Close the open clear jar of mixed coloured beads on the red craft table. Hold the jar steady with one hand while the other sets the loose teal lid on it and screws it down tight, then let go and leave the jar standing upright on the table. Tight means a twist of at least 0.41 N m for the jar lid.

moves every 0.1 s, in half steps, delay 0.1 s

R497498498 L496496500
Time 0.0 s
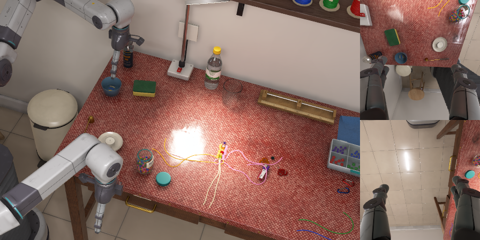C551 R477842443500600500530500595126t500425646i512574647m488574647e394796393 L477833588500600500470500405126t500575645i512426647m488426647e393789635

L496498500
L497502505498496499500
L499510513497492498500
L499518521496488500500e502536515
R497496501 L500528523494486499500e505554522
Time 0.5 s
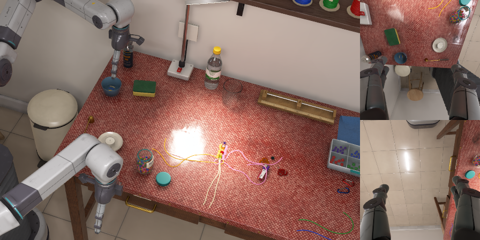C551 R477842443500600500530500595126t500425646i512574647m488574647e394796393 L477834590501600498474499404126t500575645i512426647m488426647e392793637

L501540522491482499500e507566523
L503550514491480499500e512578522
L507556500491482499500e521586515
L512558481491484499500e530596509
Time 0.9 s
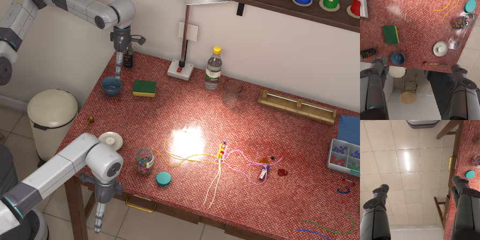C551 R477842443500600500530500595126t500425646i512574647m488574647e395796393 L478842593501600493485493401126t500575645i512426647m488426647e393804641

L514558462491486499500e545602499
L518554440492490498500e558604486
L519546423493494496500e565600474
L519536411495498497500e571590464
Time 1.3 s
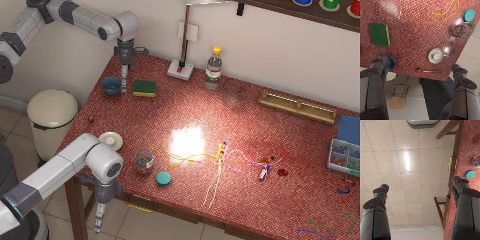C551 R477842443500600500530500595126t500425646i512574647m488574647e394796393 L482854586503599486495487401126t500575645i512426647m488426647e400822642

L519520404496498495500e571574457
R497498498 L515508403498500492500e570556451
L511500410500502493500e562542453
L507498424500504493500e551530459
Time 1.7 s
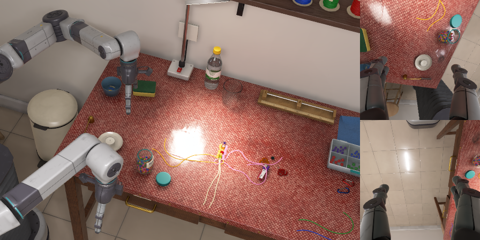C551 R477842443500600500530500595126t500425646i512574647m488574647e394796393 L487860567506598484495484401126t500575645i512426647m488426647e413837634

L503494441500502493500e540520466
L501494461e526514476
L498494480499500497500
hold
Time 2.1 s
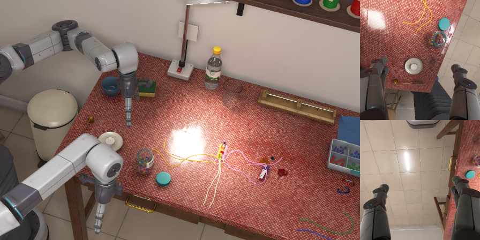C551 R477842443500600500530500595126t500425646i512574647m488574647e394796393 L488860554510598484493484401126t500575645i512426647m488426647e421841628

hold
hold
hold
hold
hold
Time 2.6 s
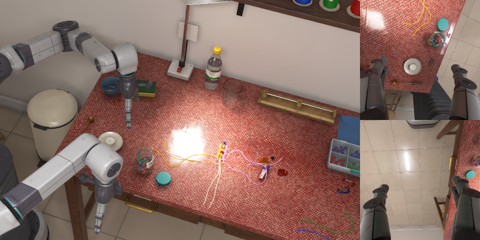C551 R477842443500600500530500595126t500425646i512574647m488574647e394796393 L488860553510598484493484401126t500575645i512426647m488426647e421841628

L494492499
hold
hold
hold
R497508517501494491500t500505500i500495500m500495500 L507502488502502501500t500495500i500505500m500505500
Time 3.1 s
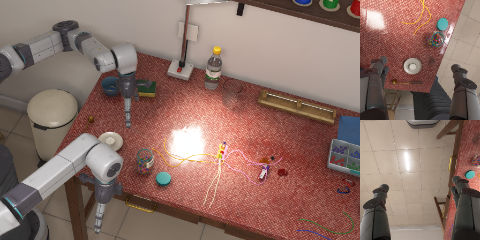C551 R477842443500600500530500595126t500425646i512574647m488574647e394796393 L488859553510598484493484401126t500575645i512426647m488426647e421841628

R497522536504488482500t500510500i500490500m500490500 L516506477503502502500t500489500i500511500m500511500
R496536556507480469500t500512500i500489500m500489500 L527512463503502502500t500488500i500512500m500512500
R495546570510474461500t500510499i500489499m500489499 L534516455506502501500t500490500i500511500m500511500e548508449
R493552585510470457500t500508500i500491500m500491500 L540520447506502501500t500492500i500511500m500511500e550498446
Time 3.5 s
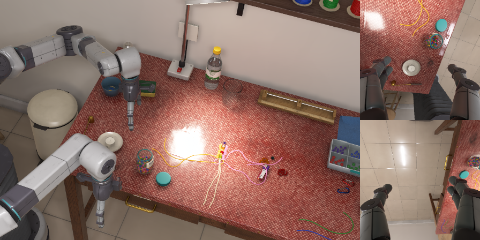C551 R477846450511599503522495597114t500434646i512565647m488565647e393798390 L491861550509598485492486401113t500566646i512436647m488436647e426844622

R494556590509468454500t500506500i500496500m500496500 L542520446508502502500t500494500i500511500m500511500e549490443
R494562595511466451500t500501501i500498500m500498500 L544526443507502504500t500495500i500511500m500511500e550500434
R495562593511466451500t500506502i500491501m500491501 L543526445505502503500t500494500i500504500m500504500e547506431
R496562591511466451500t500499500i500498500m500498500 L542530446506502501500t500493500i500504500m500504500
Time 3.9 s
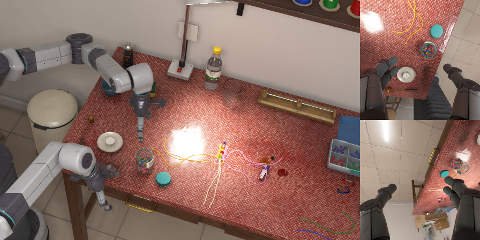C551 R477860471544588517492485598099t500441646i512557647m488557647e392808384 L502867537505599490491491401090t500557646i512450647m488450647e438844608

R496560594511466451500t500501500i500498500m500498500 L542530446506502501500t500499500
R496562594513464452500t500512499i500492500m500492500 L541532448508502502500t500493501i500510500m500510500
R500562592513466452500t500500499i500502500m500502500 L540534450508502502500t500499500i500501500m500501500
R509566588511466451500t500499499 L537540452506502501500t500496500i500503500m500503500
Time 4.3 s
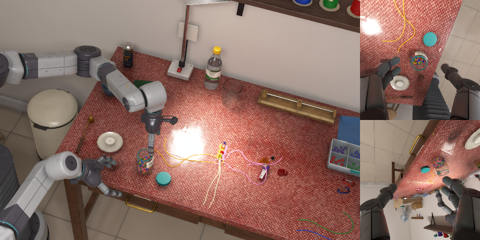C551 R477871489562570535466484593091t500444647i512553647m488553647e395820385 L510874528503600495490495401083t500553646i512453647m488453647e444845597

R519566584511468451500i500506499m500506499 L534544455505502503500t500499499i500496500m500496500
R526564572509470454500 L529546464505502503500
R530558558508474460500 L522544471504502500500
R531544538507480469500 L512534481503502499500
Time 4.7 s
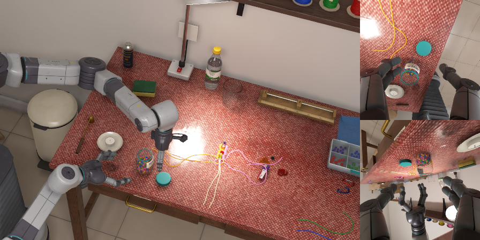C551 R481885509571542557440494580095t500444646i512555647m488555647e396853392 L518885518500600500488500401079t500549646i512453647m488453647e448847581

R525532525505486477500 L506524487
R514516511503492488500 L501512494
hold
hold
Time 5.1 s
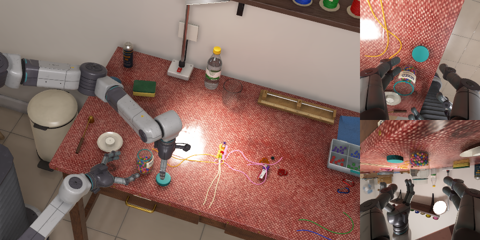C551 R486891514570531564432500574095t500444646i512556646m488556646e393863397 L520889516500600500487500401080t500549646i512452647m488452647e449848579

hold
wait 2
R497494498
hold
hold
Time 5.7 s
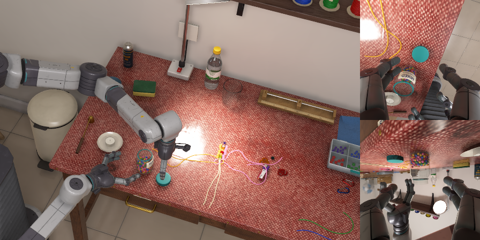C551 R486891514570531564432500574095t500444646i512556646m488556646e393863396 L520890516500600500487500401080t500549646i512452647m488452647e449848579

hold
R512510512 L498516496
R526524526 L499538494500498500500e499510490
R539532540 L499560494e497516489
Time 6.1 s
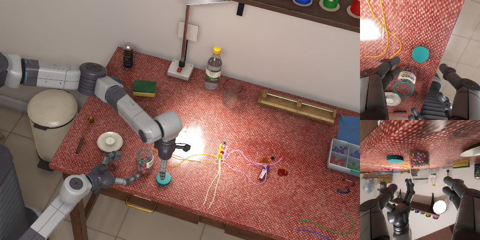C551 R487891514570531564433500574095t500444646i512556646m488556646e394864397 L520890516500600500487500401080t500549646i512452647m488452647e449849579

R547532545t500504500i500496500m500496500 L499564494t500497500i500502500m500502500
R547524545t500506500 L496562495t500496500
R540520538500502500500t500514500i500491501m500491501 L497552498t500488500i500508500m500508500
R528510527t500503500i500496500m500496500 L497536501t500496500i500504500m500504500
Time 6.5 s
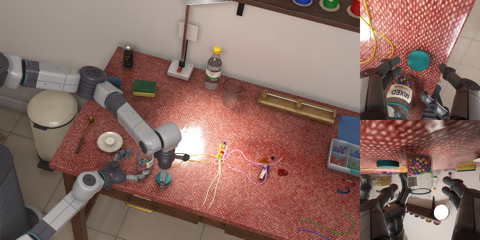C551 R496898523570531564432500574090t500446646i512553646m488553646e397869411 L520904515500600500488500401077t500547646i512453647m488453647e447853578

R519506519i500496500m500496500 L496524500t500502500i500500499m500500499
Rt500497500i500499500m500499500 L497510498t500502500i500501500m500501500
R502498501t500501500i500495500m500495500
Rt500513500i500488500m500488500 Lm500502500
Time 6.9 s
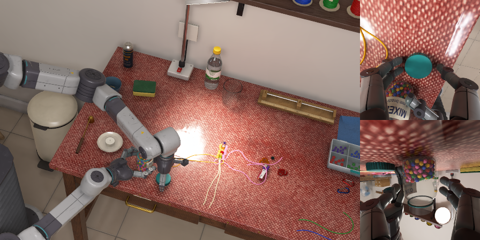C551 R501900528570531564433500574081t500450646i512548647m488548647e399870418 L520910515500600500488500401071t500544646i512456646m488456646e447855578

Rt500503500i500498500m500498500 Lt500498500i500503500m500503500
Rt500506500i500495500m500495500 Lt500493500i500508500m500508500
Rt500507500i500493500m500493500 Lt500488500i500512500m500512500
Rt500511500i500488500m500488500 Lt500488500i500512500m500512500
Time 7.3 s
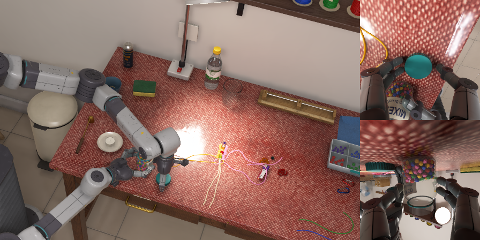C551 R501900528571531564433500574069t500456646i512542647m488542647e399870418 L520910515500600500488500401066t500542646i512458647m488459647e447855578

Rt500511500i500488500m500488500 Lt500488500i500512500m500512500
Rt500507498i500496499m500496499 Lt500499500m500501500
Rt500518496i500489498m500488498 Lt500489497i500507498m500508498
Rt500529491i500481495m500480495 Lt500478493i500515496m500516496
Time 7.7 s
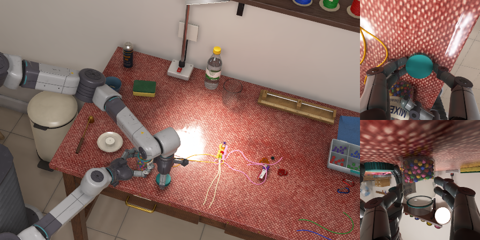C551 R501900528571531564433500574060t500460646i512537647m488537647e399870418 L520910515500600500488500401050t500534646i512467647m488467647e447855578

Rt500529491i500478495m500478495 Lt500469489i500520494m500522494
Rt500530491i500476494m500476494 Li500521494
Li500523494m500523494
Rt500529492
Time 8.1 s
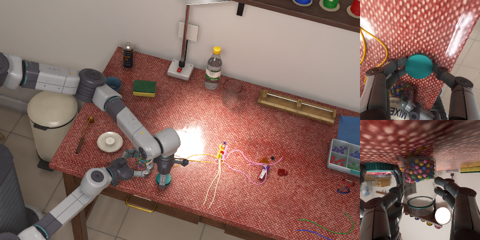C551 R501900528571531564433500574058t500463645i512537647m488538647e399870418 L520910515500600500488500401047t500532645i512467646m488468647e447855578

Ri500476495
L498494499
L497478501
L497454501498500499500
R497498498 L498428499
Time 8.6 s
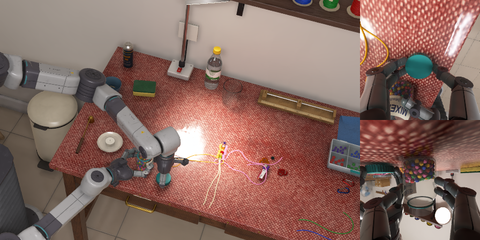C551 R501900528571531564433500574057t500463645i512537647m488537647e399870418 L520908515500600500488500401047t500532645i512467646m488468647e447855578

L496410500e512464496
L492396502e513458498
L485396509e510462506
L460420527e498482534
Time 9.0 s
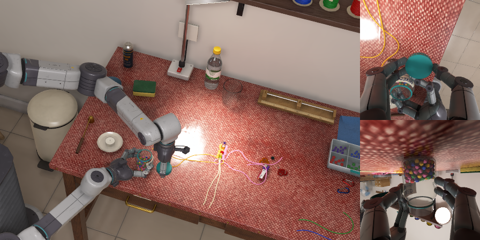C551 R501901528571531564433500574057t500463645i512537647m488537647e399870418 L520890515500600499488500401047t500532645i512467646m488468647e448849579

R498498499 L435450545e484500565
L424482554e473512578
L429500548e472512569
L446510535
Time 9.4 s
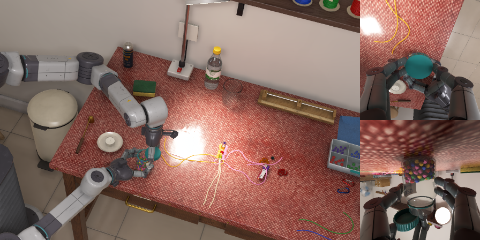C551 R501901528571531564433500574057t500463645i512537647m488537647e399871418 L506882525501600499488500401047t500532645i512467646m488468647e443848596

L462510524
L479506511
L492500502
hold
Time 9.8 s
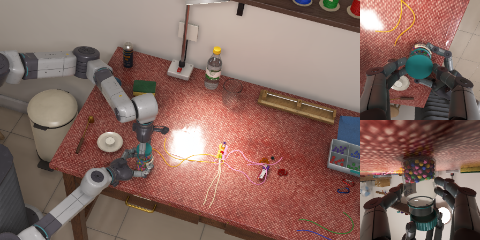C551 R501901528571531564433500574057t500463645i512537647m488538647e399870418 L501883529500600499488500401047t500532645i512467646m488468647e441849601

hold
L501498498
L503500495
L503502495
L500504496
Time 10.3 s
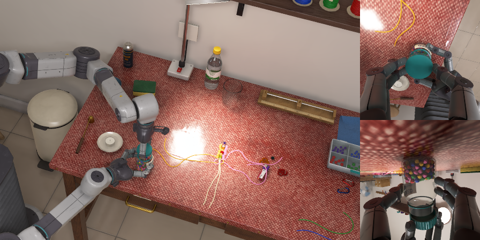C551 R501901528570531564433500574057t500463645i512537647m488537647e399870418 L501884528500600500488500401047t500532645i512467646m488468647e441849600

L498506499
L498508499
L498508499
L498508499
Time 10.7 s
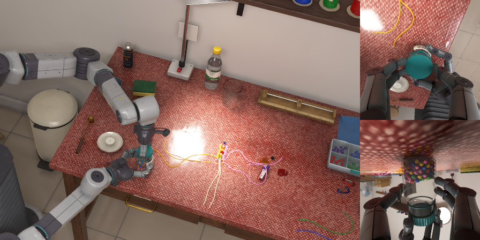C551 R501901528570531564433500574057t500463645i512537647m488537647e399870418 L502886528500600499488499401047t500532645i512467646m488468647e441850600

L496508500
L496508500
L498506499
L498504499
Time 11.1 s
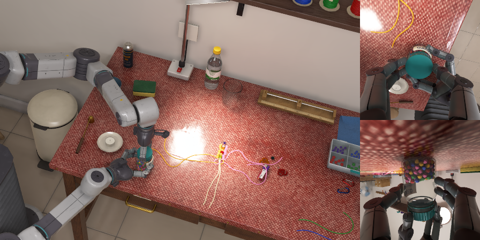C551 R501901528570531564433500574058t500463645i512537647m488538647e399870418 L502888528500600500488500401047t500532645i512467646m488468646e440851600

hold
hold
L497502501500516500500
L497504501500544500500
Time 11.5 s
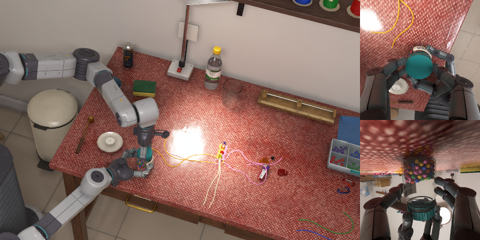C551 R501901528571531564433500574058t500463645i512537647m488538647e399870418 L502888528501600500488500401047t500532645i512467646m488468646e441851600

L497504501500572500500
L497502501499588502500
L497502501499592502500
L497502501500594500500
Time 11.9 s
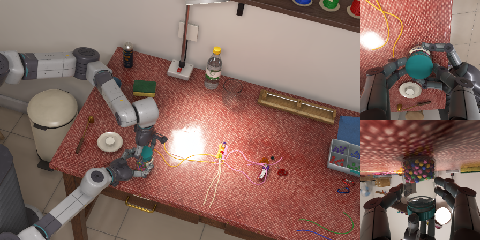C551 R501901528571531564433500574058t500463645i512537647m488538647e399871418 L502888528500600500441500419047t500532645i512467646m488468646e441850601

L497502501500596500500
L499502502500598500500
L499502502500598500500
L499502502500596500500
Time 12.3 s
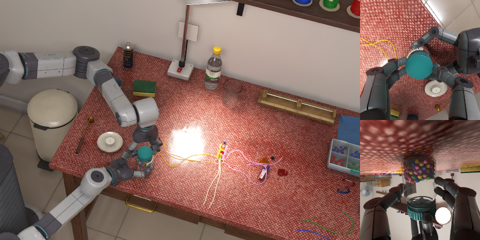C551 R501901528571531564433500574058t500463645i512537647m488538647e399871418 L502888528500600500403500475047t500532645i512467646m488468646e441849601

L499502502500594500500
L499502502502598501500
L499502502502598501500
L500502500500596500500
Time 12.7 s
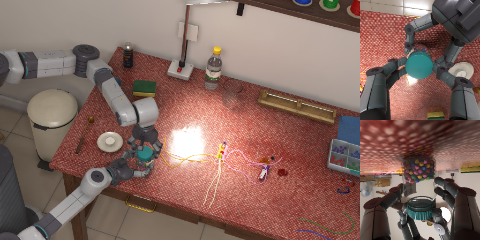C551 R501901528571531564433500574058t500463645i512537647m488538647e399871418 L502888528500600500406500533047t500532645i512467646m488468646e441848602

L502502501499594502500
L502502501500594500500
L500502500502596501500
L500502500502598501500
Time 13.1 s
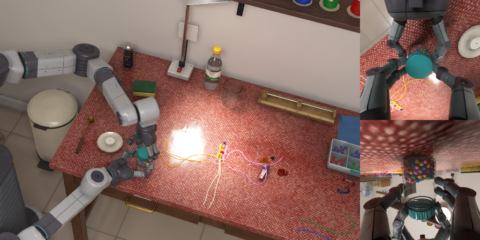C551 R501901528571531564433500574058t500463645i512537647m488537647e399871418 L502888529500600500446500584047t500532645i512467646m488468646e441847602

L500502500500594500500
L500504500500596500500
L501502498501596498500
L499502497501598498500
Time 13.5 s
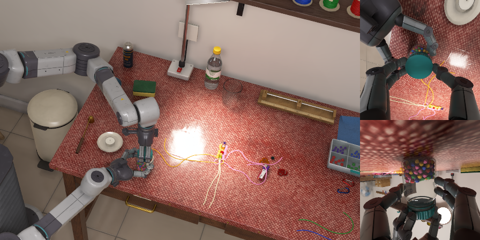C551 R501901528571531564433500574058t500463645i512537647m488537647e399871418 L502889529500600500511500599047t500532645i512467646m488468646e441846602

L499502497500594500500
L499502497502596501500
L499502497502590501500
L499504497501582498500
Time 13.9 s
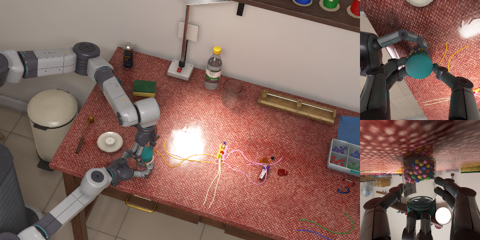C551 R501901528571531564433500574058t500463645i512537647m488537647e399871418 L502889528500600500576500564047t500532645i512467646m488468646e441845602

L499504497501568498500
L497502498500552500500
L497502498500544500500
L498502499500544500500
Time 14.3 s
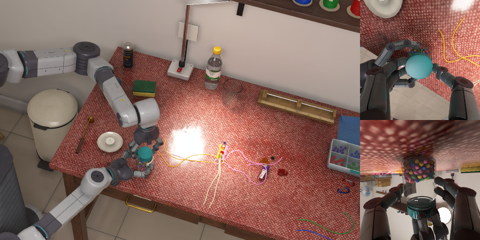C551 R501901528571531564433500574057t500463645i512537647m488537647e399871418 L502889528500600500596500529047t500532645i512467646m488468646e441845602

L498502499500544500500
L497502498501542498500
L497502498501534498500
L497502498500526500500
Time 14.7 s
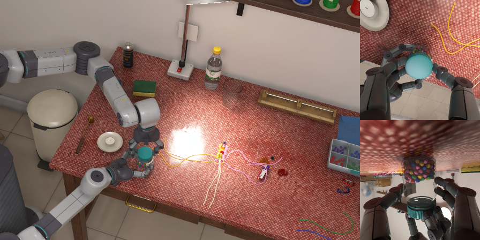C551 R501901527571531563434500575057t500463645i512537647m488538647e399871418 L502889528500600500600500501047t500531645i512467646m488468646e441844602

R498496499500500500500 L498496499500494500500
hold
hold
hold
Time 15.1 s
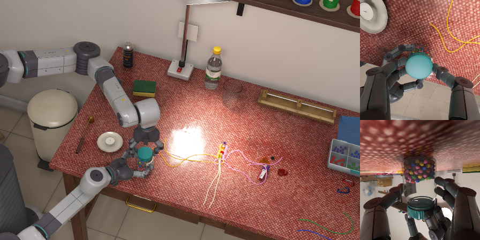C551 R501901527572531562435500576058t500463645i512537647m488538647e399871418 L502889528500600500600500499047t500532645i512467646m488468646e441844602

hold
Rt500519497i500483497m500483497 Lt500481495i500515497m500515497
Rt500504500i500496500m500496500 Lt500495499i500504499m500504499
Rt500499500i500501500m500501500 Lt500501500i500499500m500499500
Rt500499500i500502500m500502500 Lt500501500i500499500m500499500
Rt500499500i500502500m500502500 Lt500501500i500498500m500498500
Rt500498500i500502500m500502500 Lt500502500i500498500m500498500
Rt500494500i500506500m500506500 Lt500506500i500494500m500494500
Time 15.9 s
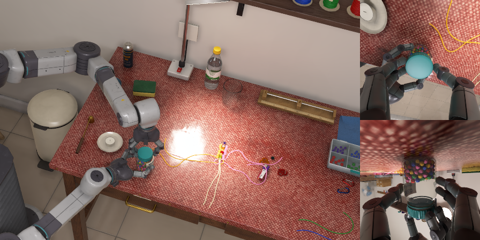C551 R501901527571531563434500575063t500460645i512540647m488541647e399871418 L503889528500600500600500498053t500535645i512465646m488465646e441844602

Rt500493500i500505500m500505500 Lt500507500
Rt500495500i500503500m500503500 Lt500505500i500497500m500496500
Rt500498500
R493496496t500496500i500504500m500503500 L498494499t500503500i500497500m500496500
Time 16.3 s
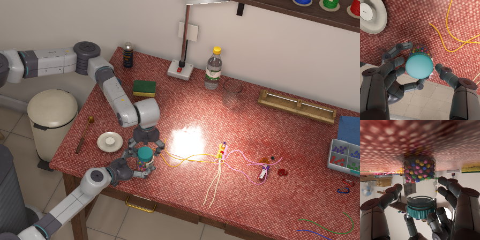C551 R501901527571531563434500575073t500454645i512544647m488545647e399871418 L502889528500600500600500498063t500541645i512460646m488461646e441844602

R482492487t500491500i500509500m500509500 L498480499t500509500i500491500m500491500
R469484474t500490500i500511500m500510500 L496460500t500511500i500489500m500489500
R455476458 L492440502
R442472450t500496500 L487428510
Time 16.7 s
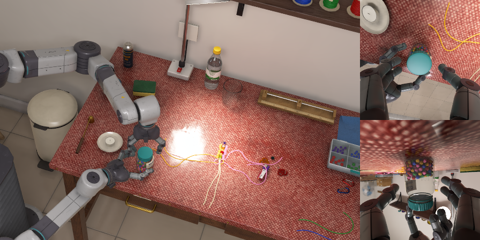C551 R497899524571531563434500575090t500446645i512553647m488553647e398870414 L502884528500600500600500498080t500549645i512452647m488452647e442843602

R433470445 L478426524
R436470447 L470436533e488464530
R447474456 L470450533e486460534
R462482470 L478466524e491472523
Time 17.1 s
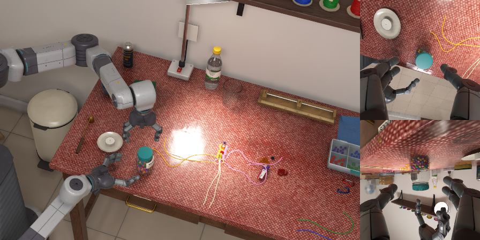C551 R485893513571531563434500575094t500444645i512555647m488555647e392867398 L498870533500600500600500498085t500552645i512450646m488450646e440838606

R481492486 L488484512
hold
hold
hold
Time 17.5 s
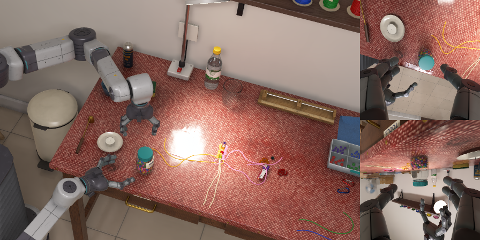C551 R482892510571531563434500575094t500444645i512555647m488555647e390866393 L496868536500600500600500498085t500552645i512450646m488450646e439834610

hold
hold
hold
hold
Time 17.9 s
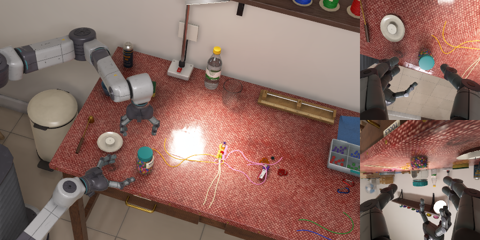C551 R481892510571531563434500575094t500444645i512555647m488555647e390866393 L496867536500600500600500498085t500552645i512450646m488450646e439834610

hold
hold
hold
hold
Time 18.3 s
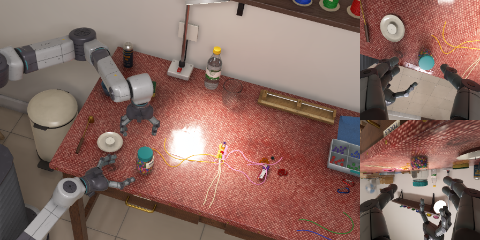C551 R482892510571531563434500575094t500444645i512555647m488555647e390866393 L496868536500600500600500498085t500552645i512450646m488450646e439834610

done
